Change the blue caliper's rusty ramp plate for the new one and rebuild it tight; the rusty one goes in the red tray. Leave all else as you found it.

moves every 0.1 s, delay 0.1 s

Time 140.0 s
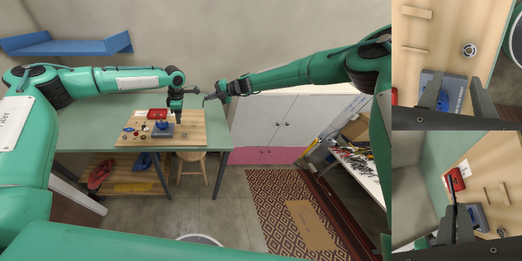C544 R515593405419550530547587483004e591520313 L484612375500600500501500400038e403544331

L505535494500500500500
L501529498e505514504
L501519499e505508503
L500508499
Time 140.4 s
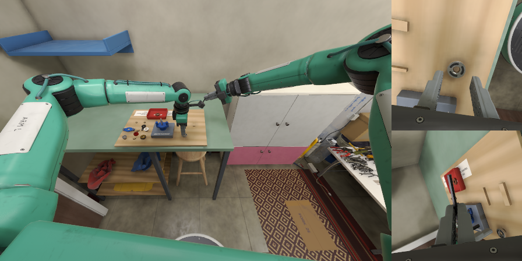C544 R515593405419550530547587483004e591520313 L486626372500600500501500400038e405549332

hold
hold
hold
hold
L501504500
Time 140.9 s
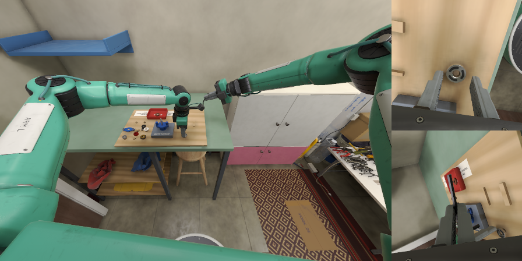C544 R515593405419550530547587483004e591520313 L486627372500600500501500400038e404550332

L502509500
L501512499
L501509499
L500505499
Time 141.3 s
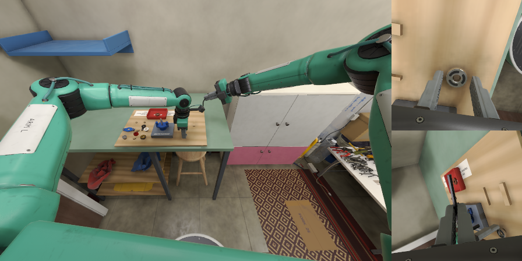C544 R515593405419550530547587483004e591520313 L486631372500600500501500400038e405552333

hold
hold
hold
L500499499500500500481
hold
